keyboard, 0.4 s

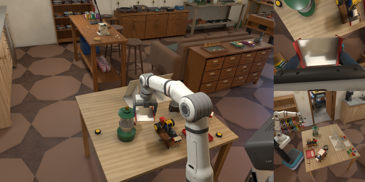R 80 769 960, -1 100 -1, 100 1 10, 105. Base. Camera 1148, 3 54 84, 100 -5 0

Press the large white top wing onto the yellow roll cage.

> a2 s1 x10 B -16 -1 -1.7
